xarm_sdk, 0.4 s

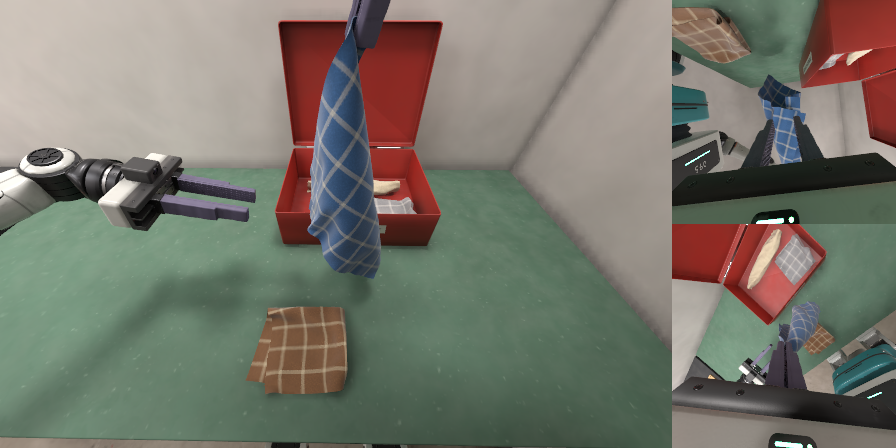R 446 -26 1248, 14 26 -96, -84 -49 -26, 2. L 443 151 1027, 0 -98 -22, 100 0 -1, 36. Base. Head 0 46. Camera 151 0 1280, 70 0 -72, 0 -100 0
right.set_servo_cartesian([445.7, -25.7, 1248.4, -165.0, 8.6, -57.5])
right.set_gripper_position(13)
left.set_servo_cartesian([442.5, 150.5, 1026.7, -178.3, 77.5, 91.7])
left.set_gripper_position(237)
base.move(0.0, 0.0, 0.0)
head.move(0.1, 45.8)

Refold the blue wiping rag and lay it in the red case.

right.set_servo_cartesian([445.9, -28.8, 1249.1, -164.7, 5.3, -49.9])
right.set_gripper_position(0)
left.set_servo_cartesian([440.8, 150.7, 997.2, -178.5, 78.9, 92.0])
base.move(-0.2, 0.0, 0.0)
head.move(0.2, 45.9)
